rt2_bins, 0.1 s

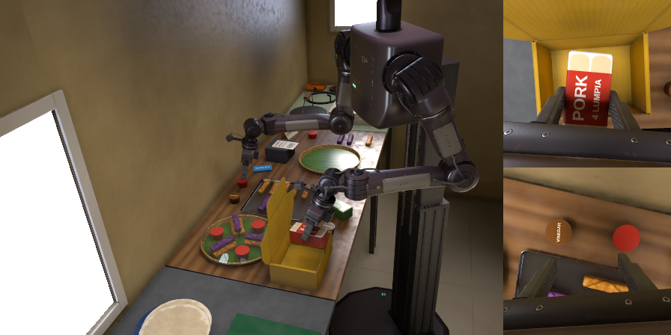R 478 -412 916, 24 -7 -97, -27 -96 1, 82. L 360 126 955, 31 -17 -94, -65 -75 -8, 56. Base. Camera 691 1272 1853, -13 -87 -48, -98 19 -9

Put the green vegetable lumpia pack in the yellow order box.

0 128 128 128 128 128 128 64 128 128 128 128 128 128 137 133 132 131
